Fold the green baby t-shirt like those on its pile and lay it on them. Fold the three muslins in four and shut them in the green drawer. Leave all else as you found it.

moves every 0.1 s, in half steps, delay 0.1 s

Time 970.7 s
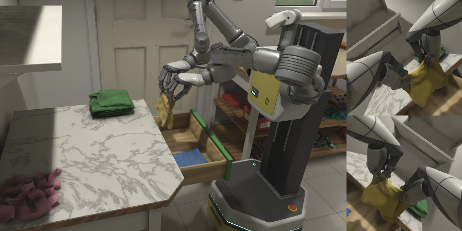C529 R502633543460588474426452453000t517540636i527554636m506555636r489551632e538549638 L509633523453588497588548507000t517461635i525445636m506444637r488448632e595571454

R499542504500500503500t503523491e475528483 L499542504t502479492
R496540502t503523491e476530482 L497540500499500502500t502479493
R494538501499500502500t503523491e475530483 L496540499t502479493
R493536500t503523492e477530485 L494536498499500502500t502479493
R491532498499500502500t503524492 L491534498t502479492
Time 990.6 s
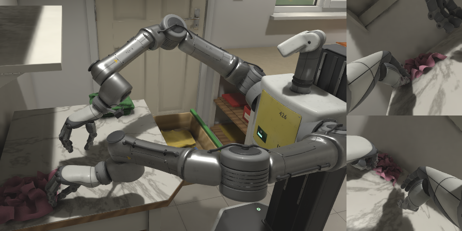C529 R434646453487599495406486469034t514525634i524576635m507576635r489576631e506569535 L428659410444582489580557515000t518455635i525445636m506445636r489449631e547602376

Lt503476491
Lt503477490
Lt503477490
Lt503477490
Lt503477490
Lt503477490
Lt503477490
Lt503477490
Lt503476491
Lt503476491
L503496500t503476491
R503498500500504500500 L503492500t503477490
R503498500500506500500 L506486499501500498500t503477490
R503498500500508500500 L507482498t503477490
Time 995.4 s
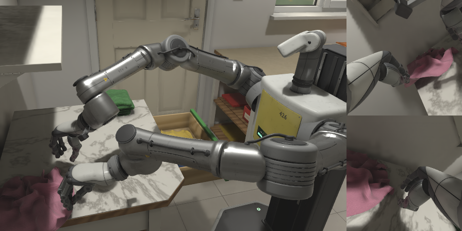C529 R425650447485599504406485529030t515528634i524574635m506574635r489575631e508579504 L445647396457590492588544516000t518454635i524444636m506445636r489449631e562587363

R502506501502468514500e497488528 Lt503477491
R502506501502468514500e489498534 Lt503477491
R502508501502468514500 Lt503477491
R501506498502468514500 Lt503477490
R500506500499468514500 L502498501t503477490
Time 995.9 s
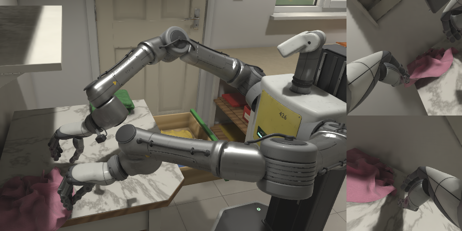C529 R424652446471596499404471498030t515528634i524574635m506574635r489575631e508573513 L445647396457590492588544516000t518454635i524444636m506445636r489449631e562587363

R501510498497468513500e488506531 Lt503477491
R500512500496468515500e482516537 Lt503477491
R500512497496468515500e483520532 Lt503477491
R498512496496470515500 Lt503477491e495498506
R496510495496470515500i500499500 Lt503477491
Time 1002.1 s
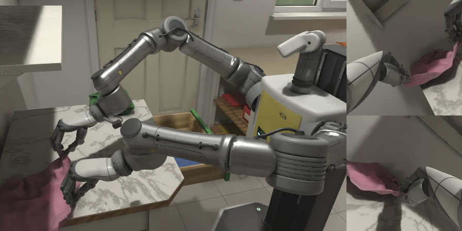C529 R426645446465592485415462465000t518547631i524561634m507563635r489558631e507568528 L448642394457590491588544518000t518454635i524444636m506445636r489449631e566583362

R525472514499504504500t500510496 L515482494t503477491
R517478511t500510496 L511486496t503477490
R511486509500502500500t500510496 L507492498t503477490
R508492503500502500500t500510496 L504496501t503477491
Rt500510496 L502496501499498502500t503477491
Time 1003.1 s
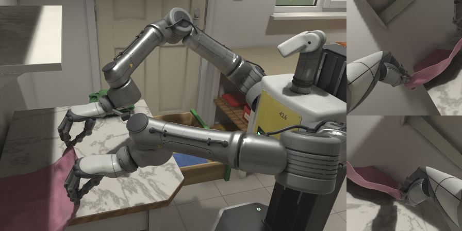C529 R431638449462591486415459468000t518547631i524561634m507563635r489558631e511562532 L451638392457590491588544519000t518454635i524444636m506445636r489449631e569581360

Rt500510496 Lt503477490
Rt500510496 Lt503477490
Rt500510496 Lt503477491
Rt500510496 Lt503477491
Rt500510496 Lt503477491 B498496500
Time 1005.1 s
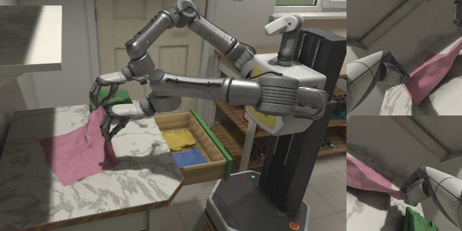C529 R438638518462591486414459469000t518547631i524561634m506563635r489558631e519563600 L458637461457590491588544519000t518454635i524444636m506445636r489449631e576581428

R501500496t500511496 Lt503477491
Rt500511496 Lt503477491
Rt500511496r500499500 Lt503477491
Rt500511496 Lt503477491
Rt500511496m500494498 Lt503477491
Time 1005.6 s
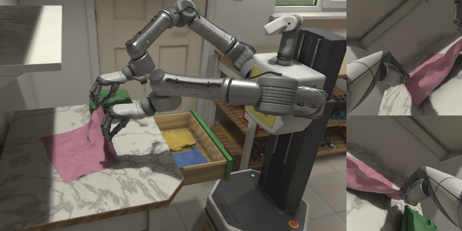C529 R438638519462591486414459468000t518547632i524561635m506563635r489558631e519563602 L458638462457590491588544519000t518454635i524444636m506445636r489449631e576581429

Rt500511495 Lt503477491
Rt500511495i499490496m500493497 Lt503477490
Rt500512495 Lt503477490
Rt500512495 Lt503477491
Rt500512495 Lt503477491
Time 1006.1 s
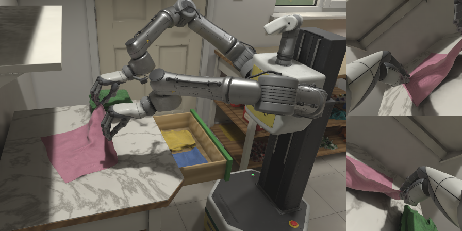C529 R438638519462591486414459468000t518546632i525561635m506563636r489557631e519563602 L458638462457590491588544519000t518454635i524444636m506445636r489449631e576581430

Rt500512495 Lt503477491
R502496501t500512495 L503496502t503477491
R503492502t500512495 L506492502500498500500t503477491
R505484504t500512495 L512484504500496500500t503477491
R508474503500498500500t500512495 L520474507500492500500t503477491
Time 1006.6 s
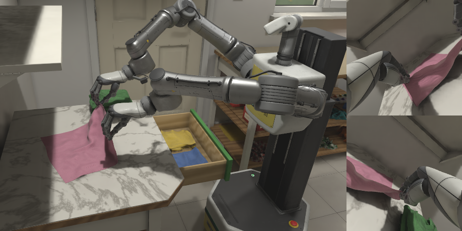C529 R438637519462591486414459468000t518546632i525561635m506563636r489557631e519562602 L458637463457590491588544519000t518454635i524444636m506445636r489449631e576580430

R509464504t500512495 L526466512500488500500t503477490
R509456504499498502500t500512495 L530460513498486499500t503477490
R509454504499498502500t500512495 L535458514500486497500t503477491
R509456504499496502500t500512495 L535458514500486497500t503477491
R508456503t500512495 L535460514501486498500t503477491
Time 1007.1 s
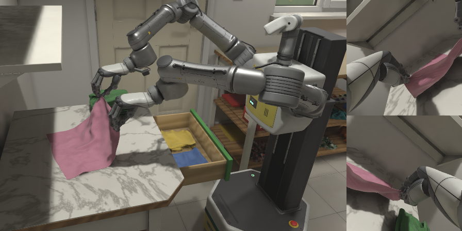C529 R440629520461591485415459467000t518546632i525561635m506563636r489557631e522559605 L465629465458590487586544528000t518454635i524444636m506445636r489449631e579574431

R506458505t500512495 L536460515501486498500t503477491
R505460504500498500500t500512495 L536462515500486497500t503477491
R503460502499496502500t500512495 L538462516498486499500t503477491
R503460502499496502500t500512495 L537464518498484499500t503477491
R503460502500496500500t500512495 L538464519498484499500t503477491
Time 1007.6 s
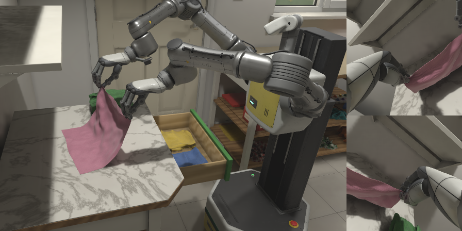C529 R441617520461591484416458465000t518546632i525561635m506563636r489557631e524555610 L475619468461590482581543540000t518454635i524443636m506445636r489449631e583566434

R502462501500494500500t500512495 L539464525501484498500t503477491
R502464501500494500500t500512495 L540466530501484498500t503477490
R502464501500494500500t500512495e500502507 L539466535498484499500t503477490
R502464501499494502500t500512495e500502507 L539468538498484499500t503477491
R502464501497492500500t500512495e497506510 L540468540500484500500t503477491
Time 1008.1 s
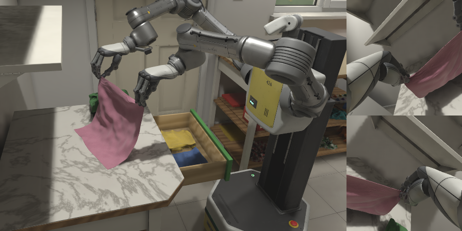C529 R441609520462591483418458461000t518546632i525561635m506563636r489557631e525554612 L484611474464591477576542550000t518454635i524443636m506445636r489449631e583560438

R500466503498492499500t500512495e494508511 L537468544500484500500t503477491e490468543
R499468502500494500500t500512495e491510508 L536470545498484499500t503477490
R499470502500494500500t500512495e492510507 L533472546498484499500t503477490
R500472500500494500500t500512495e492512507 L530474543501484498500t503477490
R502472501499494502500t500512495 L526474542501484498500t503477491
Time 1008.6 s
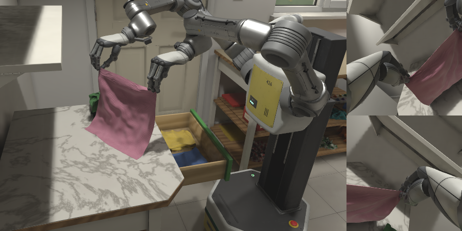C529 R441601520463591480420458456000t518546632i525561635m506563636r489557631e525555615 L493603485468590472568543560000t518454635i524443636m506445636r489449631e582552449

R502474501499494502500t500512496 L524474541500484500500t503477491
R500476500500494500500t500512496 L521476541498484499500t503477491
R500480497500494500500t500512495 L520476540498484499500t503477491
R501480496500492500500t501512495 L517480541500484500500t503478491e487484553
R501480496500492500500t501512495 L516480542500486500500t503478491e494476561
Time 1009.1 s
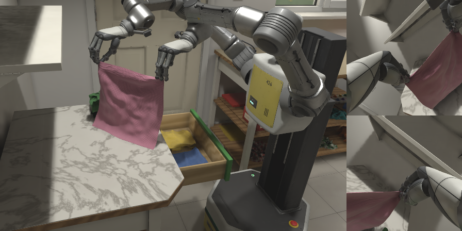C529 R441595520464591478423458452000t518547632i525561635m506563636r489557631e524557618 L499597496473590467559543569000t518453635i524443637m506445636r489449631e578547461

R502480494499492502500t501512495 L514478544500486500500t503478491e498472569
R502480491499494502500t501512495 L513478545500484500500t503478491e501472574
R500482490500494500500t501512495 L512482544500484500500t503478491e502476577
R500484487500494500500t501512495 L509482544500484500500t503478491e502478577
R500484487500492500500t501512495 L508482546500486500500t503478491e502482577
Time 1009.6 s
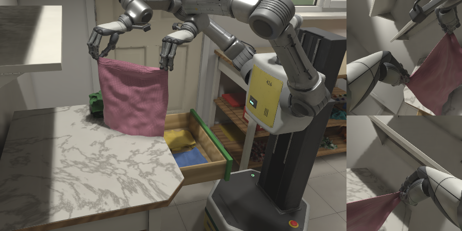C529 R440590518466591475426458447000t518547632i525561635m506563636r489557631e522559618 L502592507477590464548543576000t518453635i524443637m506446636r489449631e579540478

R501486486500492500500t501512495 L506482548500486500500t503478491e502488580
R501486486499494502500t501512495 L504484548500484500500t503478491e501494581
R499488484499494502500t501512495 L502486547501484498500t503478491e499498580
R501488486499494502500t501512495 L501488541500488500500t503478491e498502569
R500494487500494500500t501512495 L500490533500490500500t503478491e492508550
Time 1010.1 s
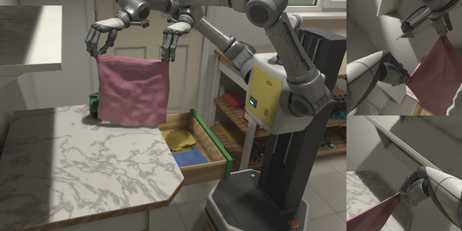C529 R440587515467591473430458443000t518546632i525560634m506563636r489557631e520562616 L502588520483591461537542583000t518453635i524443637m506446636r489449631e580536499

R500496490t501512495 L501494521t503478491
R500496493t501513495 L501496511500496500500t503478491
Rt501513495 Lt503478491
Rt501513495 Lt503478491
Rt501513495 Lt503478491
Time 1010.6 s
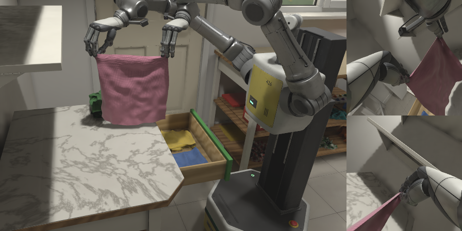C529 R440586513468591472431458441000t518546632i525559634m506563636r489557631e519563614 L502587525485590460532543584000t518453635i524443637m506446635r489449631e579537507

Rt501513495 Lt503478491
Rt501513495 Lt503478491
Rt501513495 Lt503478491
Rt501513495 Lt503478491
Rt501513495 Lt503478491
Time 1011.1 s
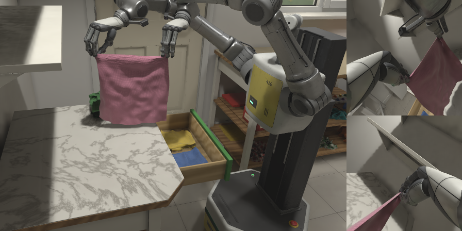C529 R440586513468591472431458441000t518546632i525559634m506563636r489557631e519563614 L502587525485590460532543584000t518453635i524443637m506446635r489449631e579537507

Rt501513495 Lt503478491
Rt501513495 Lt503478491
Rt501513495 Lt503478491
Rt501513495 Lt503478491
Rt501513495 Lt503478491
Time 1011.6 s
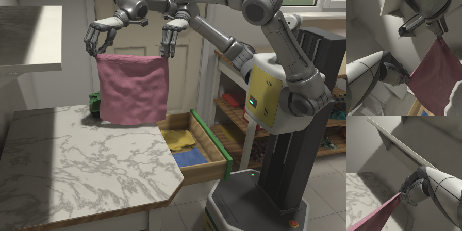C529 R440586513468591472431458441000t518546632i525559634m506563636r489557631e519563614 L502587525485590460532543584000t518453635i524443637m506446635r489449631e579537507

Rt501513495 Lt503478491
Rt501513495 Lt503478491
Rt501513495 Lt503478491
Rt501513495 Lt503478491
Rt501513495 Lt503478491
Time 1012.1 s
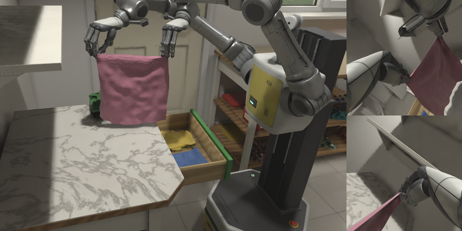C529 R440586513468591472431458441000t518546632i525559634m506563636r489557631e519563614 L502587525485590460532543584000t518453635i524443637m506446635r489449631e579537507

Rt501513495 Lt503478491
R501500498t501513495 Lt503478491
R501502498t501513495 L504500498t503478491
R502506497t501513495 L503504500t503478491
R504512495502500501500t501513495 L500510500501498498500t503478491e493508510
R503518492t501513495 L498514499501496498500t503478491e493508512
R504520488t501513495 L501514496503496500500t503478491e496506512
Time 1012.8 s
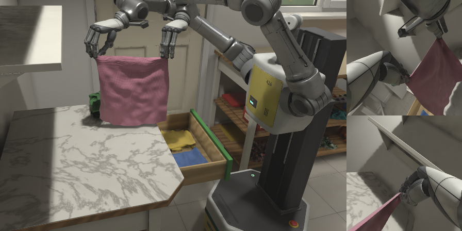C529 R440588512468591473432458440000t518546632i525559634m506563636r489557631e519564614 L501589525486591460531542585000t518453635i524443637m506446635r489449631e579538509

R508518483t501513495 L503516492t503478491e496502505
R510518477t501513495 L507516488t503478491
R511516473501500498500t501513495 L506516482t503478491
R509516472t501513495 L507514478501500498500t503478491
R509514469t501513495 L508514476t503478491
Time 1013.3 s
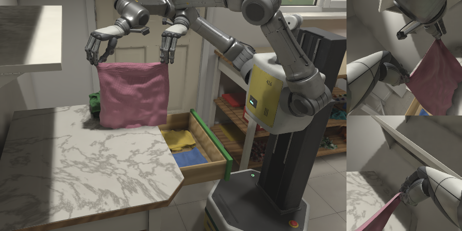C529 R441593507469591473431459440000t518546632i525559634m506563636r489557631e518564611 L501593523486591461530541586000t518453635i524443637m506446635r489449631e579537508

R512514469t501513495 L511512476503500500500t503478491
R513512467503500500500t501513495 L513512477503500500500t503478491
R514512465t501513495 L512512474503500500500t503478491
R515512464501500498500t501513495 L512512471503500500500t503478491
R515512464501500498500t501513495 L512512469t503478491
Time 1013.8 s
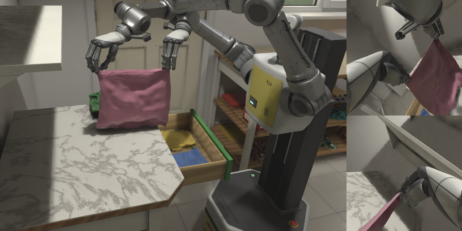C529 R444597499470592474431460440000t518546632i525559634m506563636r489557631e518564605 L503597517486592463531540587000t518453635i524443637m506446635r489449631e579537502

R515512461t501513495 L514512468502500497500t503478491
R515512461501500498500t501513495 L516512467t503478491
R515512461502502497500t501513495 L515514464504500498500t503478491
R516516459t501513495 L515516464t503478491
R514518458504500498500t501513495 L515518464506500499500t503478491
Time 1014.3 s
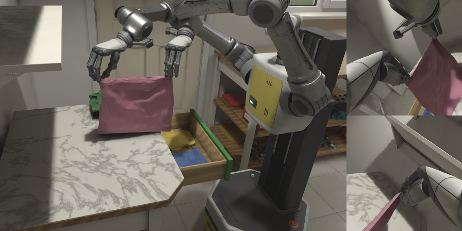C529 R447601490472593476430463440000t518546632i525559634m506563636r489557631e518565596 L506601508488593465531537587000t518453635i524443637m506446635r489449631e581536494

R516522459t501513495 L516520462506498499500t503478491
R516524459502500497500t501513495e502512454 L515522461504498498500t503478491e503502467
R516524459502500497500t501513495 L515524461504500498500t502478491e504502468
R514524458502500497500t501513495 L518526461504500498500t502478491
R514526458502500497500t501513495 L518526461504500498500t502478491
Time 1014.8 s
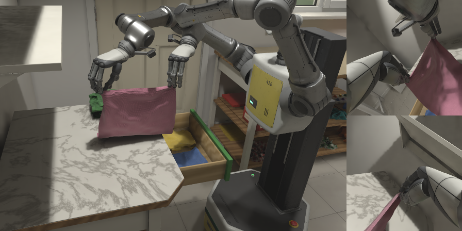C529 R451608478475594478429467438000t518546632i525559634m506563636r489557631e519567583 L510608498489594469531533589000t518453635i524443637m506446636r489449631e583535483

R516528459502500497500t501513495 L516526459504500498500t502478491
R515528461504500498500t501513495 L515526461506500499500t502478491e496516449
R514526463504500498500t501513495 L516526462506500499500t502478491
R515526461504500495500t501513495 L516526462505500496500t502478491
R514524463504500495500t501513495 L515524464505500496500t502478491
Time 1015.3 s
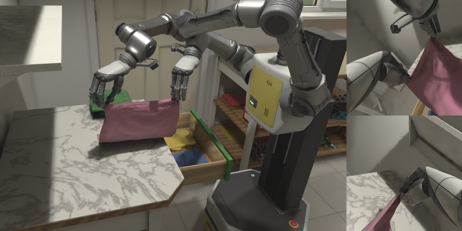C529 R454615469478596481428471437000t518545632i525559634m506563636r489557631e520571575 L513614488490596473532529590000t518453635i524443637m506446636r489449631e584537473

R514524465502502497500t501513495 L514524465505500496500t502478491
R514524465502502497500t501513495 L514524465506500499500t502478491
R514524465502500497500t501513495 L514524465506500499500t502478491
R512524464504500495500t501513495 L514524465505500496500t502478491
R511524466504500495500t501513495 L514524465505500496500t502478491
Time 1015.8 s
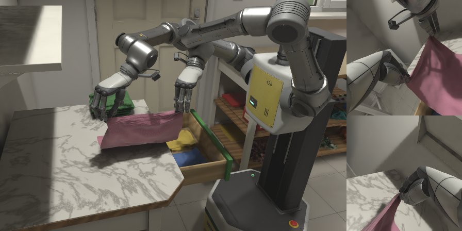C529 R457622458482597485426476436000t518545632i525559634m506563636r489557631e522580561 L516622478492597478533523592000t518453635i524443637m506446636r489449631e586541461

R513524467502500497500t501513495 L514522465504500498500t502478491
R514524468504500498500t501513495 L514522468506500499500t502478491
R513522470504500498500t501513495 L513522470506500499500t502478491
R511520473502500497500t501513495 L512520471504500498500t502478491e507512475
R509518479502500497500t501513495 L510518477504500498500t502478491e505508481
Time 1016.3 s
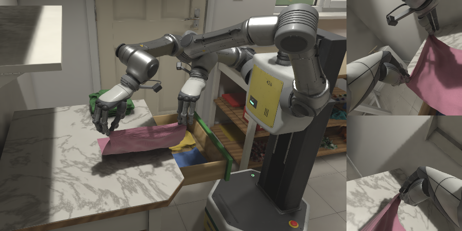C529 R460628450485598488426481436000t518545632i525559634m506563636r489557631e525587552 L519628470493598482533519593000t518453635i524442637m506446636r489449631e589543453

R507510488t501513495 L508510486t502478491e503508487
R505504494t501513495 L506504492501500498500t502478491
Rt501513495 Lt502478491
Rt501513495 Lt502478491
Rt501513495 Lt502478491
